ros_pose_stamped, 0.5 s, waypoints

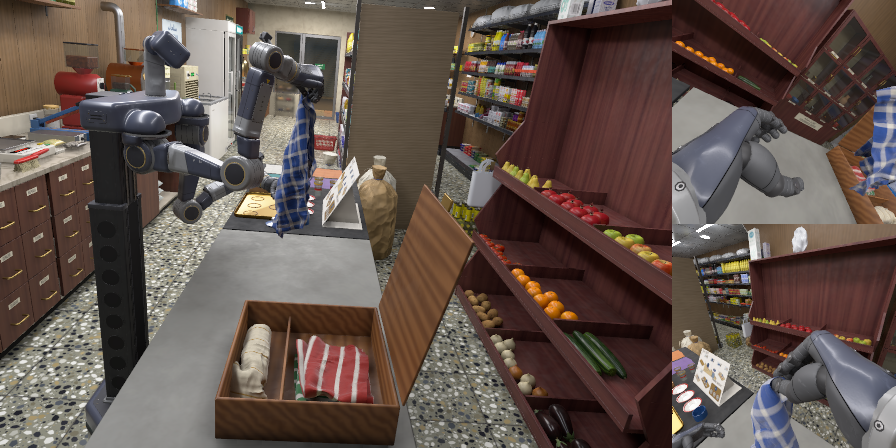R 521 -88 647, 4 74 -67, 90 27 35, 0, tips 16 37 125, 21 49 125, 4 47 126, -12 47 122, -27 49 109. L 443 191 236, 24 -93 -26, -97 -25 0, 70, tips 14 -4 124, 21 -89 126, 4 -89 126, -12 -90 122, -28 -91 108. Base. Camera 590 -1517 745, 3 94 -33, 100 0 8
right_pose: {position: {x: 0.5211, y: -0.0885, z: 0.6470}, orientation: {x: -0.492, y: -0.771, z: -0.353, w: 0.199}}
right_gripper: {position: 0.0000}
right_thumb: {thumb_x: 0.0158, thumb_y: 0.0365, thumb_z: 0.1249}
right_index: {index_x: 0.0206, index_y: 0.0494, index_z: 0.1253}
right_middle: {middle_x: 0.0043, middle_y: 0.0469, middle_z: 0.1257}
right_ring: {ring_x: -0.0121, ring_y: 0.0472, ring_z: 0.1218}
right_little: {little_x: -0.0271, little_y: 0.0489, little_z: 0.1087}
left_pose: {position: {x: 0.4429, y: 0.1912, z: 0.2357}, orientation: {x: 0.627, y: -0.487, z: 0.481, w: 0.372}}
left_gripper: {position: 0.0702}
left_thumb: {thumb_x: 0.0145, thumb_y: -0.0038, thumb_z: 0.1241}
left_index: {index_x: 0.0214, index_y: -0.0889, index_z: 0.1257}
left_middle: {middle_x: 0.0036, middle_y: -0.0890, middle_z: 0.1255}
left_ring: {ring_x: -0.0124, ring_y: -0.0897, ring_z: 0.1219}
left_little: {little_x: -0.0276, little_y: -0.0913, little_z: 0.1084}
base: {forward: 0.0000, left: 0.0000, turn_left: 0.000}

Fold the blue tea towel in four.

right_pose: {position: {x: 0.5204, y: -0.0886, z: 0.6470}, orientation: {x: -0.453, y: -0.805, z: -0.337, w: 0.181}}
right_thumb: {thumb_x: 0.0171, thumb_y: 0.0586, thumb_z: 0.1162}
right_index: {index_x: 0.0196, index_y: 0.0372, index_z: 0.1206}
right_middle: {middle_x: 0.0047, middle_y: 0.0415, middle_z: 0.1226}
right_ring: {ring_x: -0.0121, ring_y: 0.0476, ring_z: 0.1218}
right_little: {little_x: -0.0269, little_y: 0.0497, little_z: 0.1085}
left_pose: {position: {x: 0.4432, y: 0.1912, z: 0.2358}, orientation: {x: 0.627, y: -0.487, z: 0.481, w: 0.372}}
left_thumb: {thumb_x: 0.0146, thumb_y: -0.0038, thumb_z: 0.1241}
left_index: {index_x: 0.0214, index_y: -0.0891, index_z: 0.1257}
left_middle: {middle_x: 0.0037, middle_y: -0.0892, middle_z: 0.1255}
left_ring: {ring_x: -0.0124, ring_y: -0.0899, ring_z: 0.1219}
left_little: {little_x: -0.0277, little_y: -0.0913, little_z: 0.1084}
base: {forward: 0.0000, left: -0.0001, turn_left: 0.000}
